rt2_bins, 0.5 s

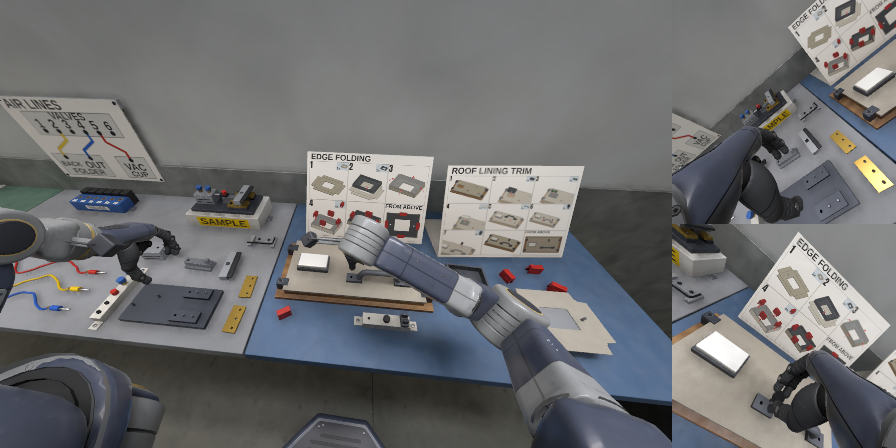R 485 12 111, -1 -1 -100, 100 1 -1, 9, tips 15 34 124, 24 58 126, 6 58 125, -10 42 56, -22 42 51. L 362 429 199, 0 0 -100, -100 0 0, 61, tips 15 -9 124, 24 -84 125, 7 -84 125, -10 -41 66, -21 -39 59. Base. Head 7 43. Camera 115 12 596, 72 9 -68, 12 -99 0

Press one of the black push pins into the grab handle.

0 130 129 106 128 128 128 255 127 124 130 128 129 129 128 130 129 128 129 128 128 128 128 128 128 128 128 128 128 95 128 128 128 128 128 128 128 128 128 128 128 128 128 128 128 128 128 128 128 128
